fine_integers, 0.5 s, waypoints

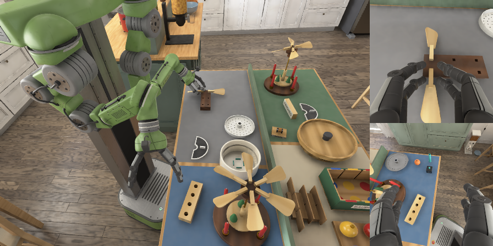R 390 -300 275, 31 -53 -79, -86 -50 0, 126, tips 18 -74 147, 18 74 147, -18 74 147, -18 -74 147. L 230 437 53, 61 22 -76, 35 -94 0, 21, tips 18 19 147, 18 -18 147, -18 -18 147, -18 19 147. Base. Camera 647 -531 839, -35 60 -71, 90 43 -8
39030,-30038,27540,23375,-13474,8087,12610,1842,-7386,14666,1842,7367,14673,-1842,7367,14672,-1842,-7367,14672,23036,43748,5331,-27990,-5005,-10301,2111,1842,1877,14683,1842,-1834,14661,-1842,-1836,14661,-1842,1868,14669,0,0,0

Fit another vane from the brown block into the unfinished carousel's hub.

39034,-30027,27542,23369,-13469,8095,12610,1842,-7381,14669,1842,7362,14675,-1842,7362,14675,-1842,-7362,14675,23038,43755,5347,-27988,-5009,-10299,262,1842,777,14685,1842,-949,14667,-1842,-950,14667,-1842,983,14675,0,0,-2
